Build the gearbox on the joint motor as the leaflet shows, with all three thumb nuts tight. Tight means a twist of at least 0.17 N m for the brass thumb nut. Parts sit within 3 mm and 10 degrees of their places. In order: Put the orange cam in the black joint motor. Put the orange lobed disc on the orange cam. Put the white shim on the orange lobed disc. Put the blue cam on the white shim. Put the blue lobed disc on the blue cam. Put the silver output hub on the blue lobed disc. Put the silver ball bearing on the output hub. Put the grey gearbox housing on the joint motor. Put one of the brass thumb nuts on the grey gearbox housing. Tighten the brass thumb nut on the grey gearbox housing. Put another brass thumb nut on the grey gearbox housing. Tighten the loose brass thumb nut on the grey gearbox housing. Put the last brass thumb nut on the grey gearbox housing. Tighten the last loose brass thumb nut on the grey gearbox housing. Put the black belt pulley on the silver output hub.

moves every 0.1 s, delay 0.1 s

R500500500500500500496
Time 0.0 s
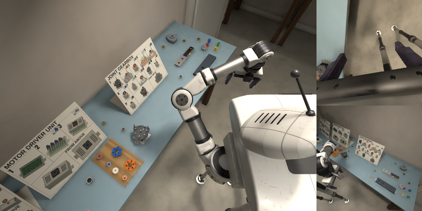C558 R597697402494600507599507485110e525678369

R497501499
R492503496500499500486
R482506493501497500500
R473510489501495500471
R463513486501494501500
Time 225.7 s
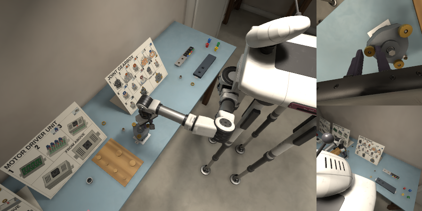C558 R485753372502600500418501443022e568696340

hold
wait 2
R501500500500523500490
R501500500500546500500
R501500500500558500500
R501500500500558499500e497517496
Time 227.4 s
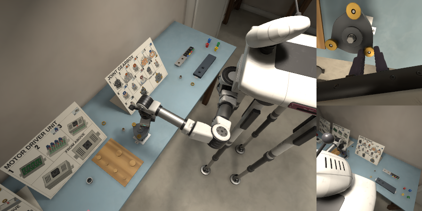C558 R485754372502600500537500593022e566709338

R501500501501558499500e501494501
R501500501501558500500
R501500501501558499500
R501500500501559499500
R501500501501559499500e500495501
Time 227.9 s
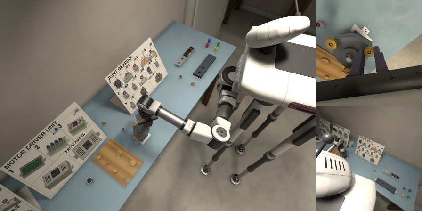C558 R485754372501600500598499517022e565710337

R501500501501559499500
R501500501500559499500e501498500
R501500500500559499500
R501500500500559499500e500496501
R500500500501559499500e501494501
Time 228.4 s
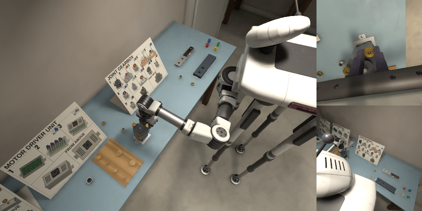C558 R485754372502600500566498425022e565709338

R500499500501559500500
R500500500501556500500
R500500500500537500500
R500500500500516500500
hold
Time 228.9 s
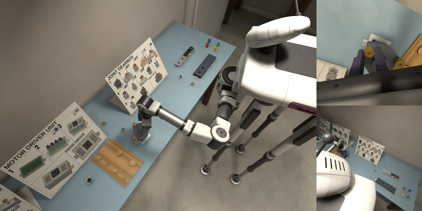C558 R485754372502600500500500400022e565710337

hold
R500500501500501500514
R500500501500501500507
hold
hold
hold
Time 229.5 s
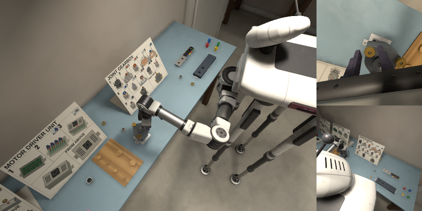C558 R485754372502600500498500400036e565710337

hold
hold
hold
R500500499500500500504
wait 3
R500488501
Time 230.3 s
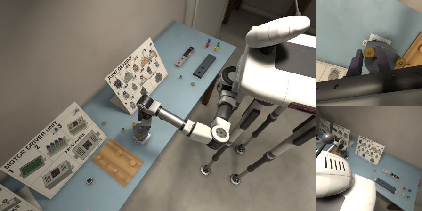C558 R485754372502600500498500400029e565710337

R499477500500499500500
R497472499500496501500
R493476496499491503504
R486482492499481505500
R479487488499472507500
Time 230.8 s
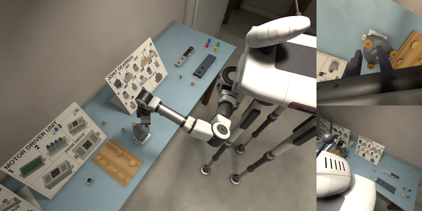C558 R482742370498600499512499401033e565704339

R474494485501466509500
R472499484501463511505
R471503483502462512500
R470503483504462512503
R471503483506462512500
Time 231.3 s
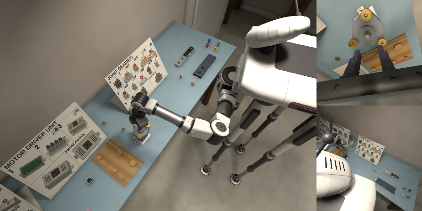C558 R470741363484599495564507423041e563703340

R471503483507463512503
R471502483507463513500
R471502484509463513503
R471502484510464514500
R471502483512464514500
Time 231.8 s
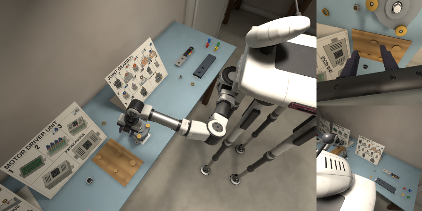C558 R455743355467594492593531480047e560705341

R471502483513465514500
R472502483514465514500
R472502484515466515500
R472502484516467515504
R473503484518467515500
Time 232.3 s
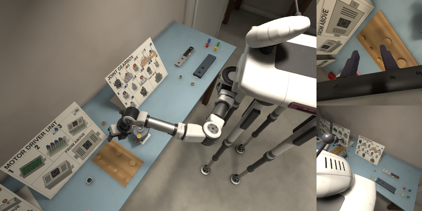C558 R439744345450586487571549550047e556711342

R474504485519468516500
R475505486520469516500
R477506486521470516503
R479509488522471516497
R481511489523472517500
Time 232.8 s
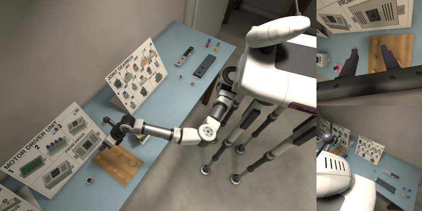C558 R427747338436575484518535592048e553719342

R484514492523473516500
R489517494523476515500
R494516497518482512500
R498512498512488509500
R500506500506494505500
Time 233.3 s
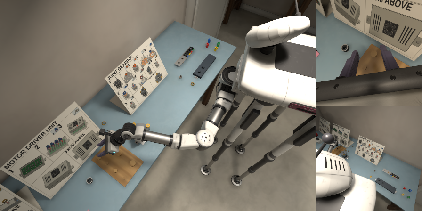C558 R421754335426565482479504598048e553728342

hold
R500500500
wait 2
B497505500
B492512500
B485521500
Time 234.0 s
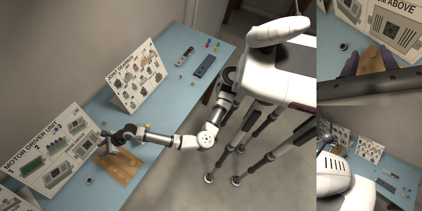C558 R422755335425564481476500597048e554731341

B480528500
B475534500
B473538500
R500500500 B471540500
B471540500
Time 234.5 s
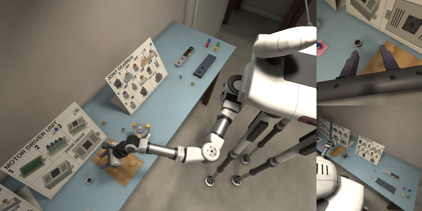C558 R427755315425564481476500597048e561731319

B473538500
B476534500
B480528499
B484521499
B490513500
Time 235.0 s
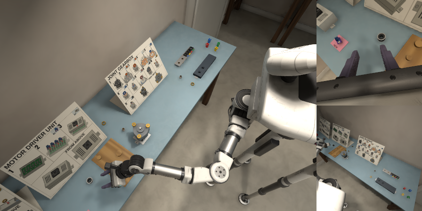C558 R432755296425564481476500597048e565731302

hold
hold
hold
hold
hold
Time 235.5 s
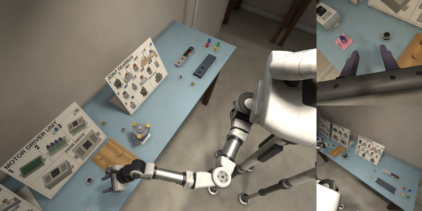C558 R434755292425564481476500597048e566731298

hold
hold
R497503504
R492507508500499500500
R486514516
R481518522500498500500
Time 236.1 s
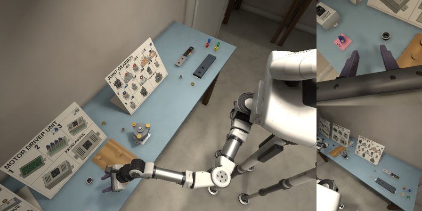C558 R432757294425564481475500597048e564732300

R478521524500497500500
R476522524500497500500
R476522517
R477520509500499500500
R482515502
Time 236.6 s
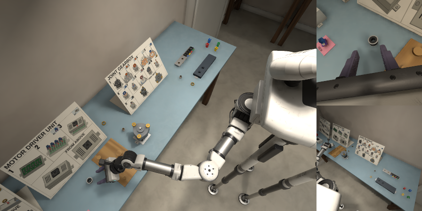C558 R420768304426564478472500596048e552736309

R488511499
R494506498
hold
hold
hold
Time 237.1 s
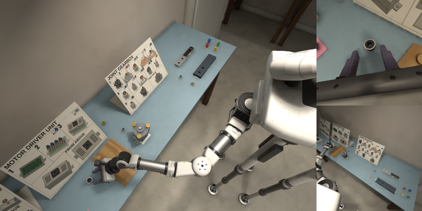C558 R416772304426564478471500596048e549737312

R497502499
R493505499
R489508498
R487510497
R486510496
R487510497
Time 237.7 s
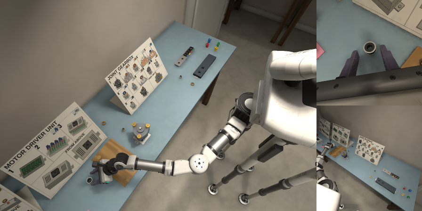C558 R411775303426564478471500596048e544738317

R490508497
R493507498
R496503499
hold
hold
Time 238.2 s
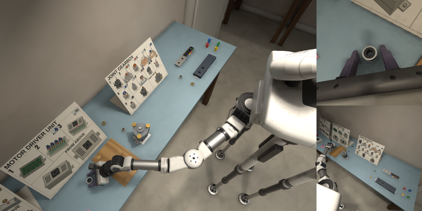C558 R407779302426564478471500596048e540739321

R500500500500500500475
hold
hold
hold
hold
hold
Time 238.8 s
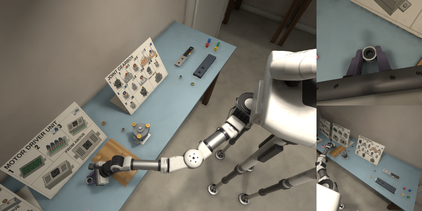C558 R407779302426564478471500596028e540739321

hold
R500500500500500500492
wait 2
R499494500
R500487501
R502476503
R506470505
R512470511500501500500
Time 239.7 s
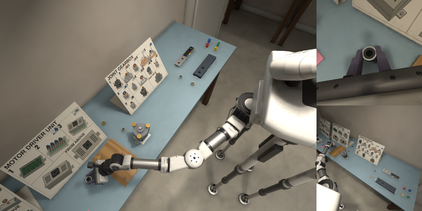C558 R408770303426564478471500596028e541735319

R519474518500502500500
R527480526500503500500
R533483532500504499500
R537484536500504499500
R538484538501504499500
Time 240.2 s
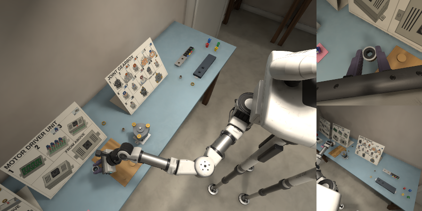C558 R420760314425564481475500597028e550732310

R539484539501505499500
R539484538500505499500
R539484538500504500500e518490487
R539484538500504500500
R539484539500504500500
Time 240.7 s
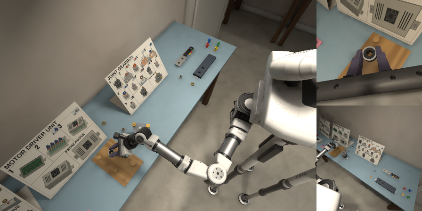C558 R439751334424563486482500598028e561729301

R539483539501504499500
R539483538501504499500
R538483538500505500500
R537484537500504500500
R535485536500504500500
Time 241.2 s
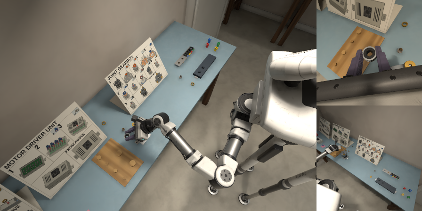C558 R461742355423563492490500599028e568724297

R531489532500503500500
R526495526500503500500
R519506519
R512515512501502500500
R506518507
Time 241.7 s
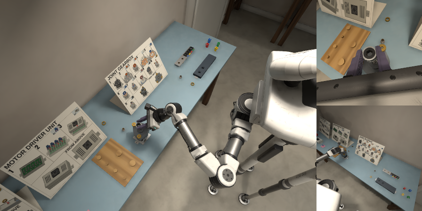C558 R473742367422563495494500600028e568723297

R502515502
R501509500e499500499
R500504500
hold
hold
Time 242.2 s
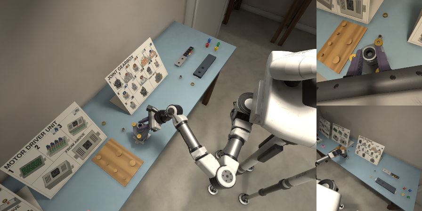C558 R473746367422563496495500600028e569725297

R499502499
R499505498
R499509498
R500510499
R500510500
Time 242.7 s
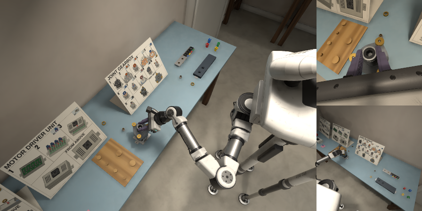C558 R473749367422563496495500600028e569727296

R500509500
R500507500
hold
hold
R500501500500500499515
R500501500500500499514
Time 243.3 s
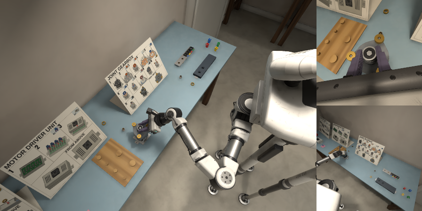C558 R473751367422563496495500600028e569728296

hold
hold
hold
hold
hold
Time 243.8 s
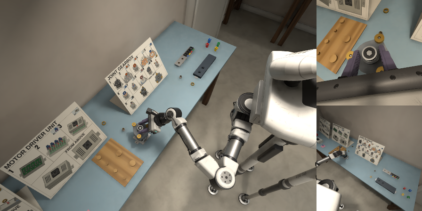C558 R473752367423563496495500600042e569728296

hold
R503494500
R507487500
R513477500499500501500
R517470501499499501523
R522463502500499502500
R525460502500499503528
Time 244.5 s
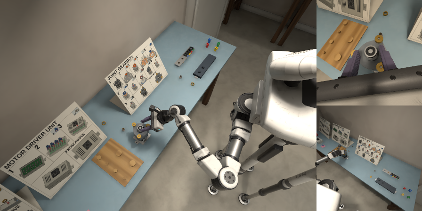C558 R477743367422563495494501600042e571724295

R526462502500499504500
R523466502500499504500
R517475502
R511483501500500502500e506488500
R505492501
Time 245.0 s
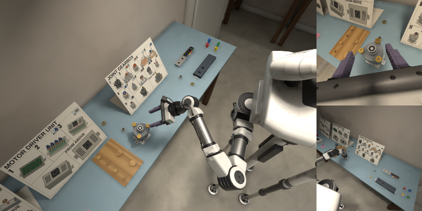C558 R490725368419558494493500600070e576714294

hold
R500500500
hold
hold
hold
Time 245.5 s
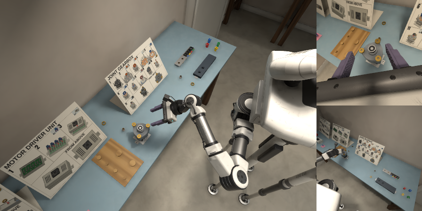C558 R490723368418557494493500600070e577714294

hold
hold
hold
hold
hold
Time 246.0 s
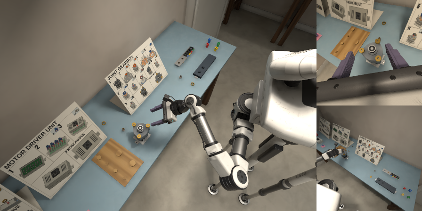C558 R490723368418557494493500600070e577714294

done
